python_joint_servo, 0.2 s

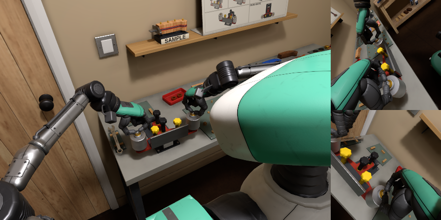R joints 118 52 -96 125 72 -72 63, 472 -89 134, 0 0 -100, 97 25 0, 1, tips 18 35 106, 19 58 109, 7 44 66, -10 41 58, -21 40 53. L joints 117 56 -100 100 127 -66 -49, 483 133 134, 0 0 -100, -4 100 0, 2, tips 18 -34 106, 19 -58 108, 7 -44 68, -10 -41 60, -22 -40 55. Torso joints 219. Base. Camera -24 263 627, 71 -34 -62, -46 -88 -5
right.servo_j([2.056, 0.911, -1.679, 2.183, 1.257, -1.249, 1.098])
right.gripper.move(0.001)
right.move_thumb(0.018, 0.035, 0.106)
right.move_index(0.019, 0.058, 0.109)
right.move_middle(0.007, 0.044, 0.066)
right.move_ring(-0.010, 0.041, 0.058)
right.move_little(-0.021, 0.040, 0.053)
left.servo_j([2.035, 0.969, -1.747, 1.747, 2.224, -1.159, -0.850])
left.gripper.move(0.002)
left.move_thumb(0.018, -0.034, 0.106)
left.move_index(0.019, -0.058, 0.108)
left.move_middle(0.007, -0.044, 0.068)
left.move_ring(-0.010, -0.041, 0.060)
left.move_little(-0.022, -0.040, 0.055)
torso.move(0.219)
base.move(0.000, 0.000, 0.000)

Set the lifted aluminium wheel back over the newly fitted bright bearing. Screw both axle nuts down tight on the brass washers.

right.servo_j([2.080, 0.749, -1.695, 2.158, 1.203, -1.549, 1.615])
right.gripper.move(0.000)
right.move_thumb(0.020, 0.049, 0.099)
right.move_index(0.022, 0.042, 0.098)
right.move_middle(0.007, 0.044, 0.063)
right.move_little(-0.021, 0.041, 0.051)
left.servo_j([1.964, 0.828, -1.689, 1.542, 2.345, -1.425, -1.273])
left.gripper.move(0.000)
left.move_thumb(0.019, -0.042, 0.102)
left.move_index(0.020, -0.048, 0.102)
left.move_middle(0.007, -0.044, 0.067)
left.move_ring(-0.010, -0.042, 0.060)
left.move_little(-0.021, -0.040, 0.055)
